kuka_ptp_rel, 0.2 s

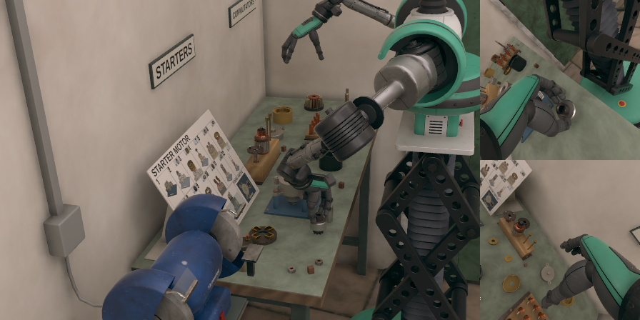R joints -3 64 22 118 78 -79 -7, 415 -366 323, 0 1 -100, 91 42 1, 96, tips 15 -12 123, 21 106 124, 4 106 125, -13 107 122, -28 104 102. L joints 71 68 -114 115 108 -42 -83, 254 176 55, 0 0 -100, 33 94 0, 36, tips 15 -21 124, 24 -72 126, 6 -72 125, -10 -40 66, -21 -39 60. Torso joints 394. Base. Camera -48 1652 956, 30 -85 -44, -95 -31 -5

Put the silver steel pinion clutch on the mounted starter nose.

R: PTP_REL {A1 0.09, A2 0.05, A3 -0.13, A4 -0.09, A5 0.02, A6 0.05, A7 -0.01}
L: PTP_REL {A1 -0.09, A2 -0.15, A3 0.03, A4 -0.15, A5 0.03, A6 0.04, A7 -0.02}
L: GRIP(34.7)
L: SET_thumb({thumb_x -0.1, thumb_y -2.1, thumb_z 0.0})
L: SET_index({index_x 0.0, index_y 1.6, index_z 0.0})
L: SET_middle({middle_x 0.0, middle_y 1.6, middle_z 0.0})
